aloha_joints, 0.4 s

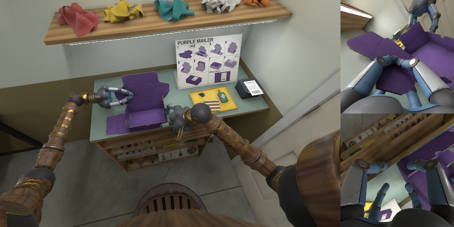R joints 83 32 -116 135 26 -84 27, 520 -70 909, 41 34 -85, 80 31 51, 79, tips 0 -49 179, 50 -1 179, -1 49 179, -50 0 179. L joints 62 37 -74 79 120 -80 7, 670 145 981, 3 -100 -9, -100 -4 9, 0, tips 0 6 177, 12 4 180, 7 -11 178, -6 -9 174. Torso joints 413. Base. Head -7 57. Camera 104 -8 1644, 53 -7 -84, -13 -99 0
[1.075, 0.639, -1.285, 1.378, 2.088, -1.390, 0.114, 0.00, 0.000, 0.006, 0.177, 0.012, 0.004, 0.180, 0.007, -0.011, 0.178, -0.006, -0.009, 0.174, 1.449, 0.561, -2.017, 2.352, 0.451, -1.465, 0.465, 0.40, 0.000, -0.049, 0.179, 0.050, -0.001, 0.179, -0.001, 0.049, 0.179, -0.050, 0.000, 0.179, 0.413, 0.000, 0.000, 0.000, -0.128, 0.998]

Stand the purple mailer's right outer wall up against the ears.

[1.067, 0.633, -1.268, 1.382, 2.071, -1.387, 0.045, 0.00, 0.000, -0.020, 0.158, -0.030, 0.000, 0.145, 0.000, 0.028, 0.146, 0.024, 0.000, 0.148, 1.399, 0.539, -1.952, 2.314, 0.460, -1.469, 0.442, 0.42, 0.000, -0.049, 0.179, 0.049, 0.002, 0.179, 0.002, 0.053, 0.179, -0.050, 0.000, 0.179, 0.413, 0.000, 0.000, 0.000, -0.127, 0.998]
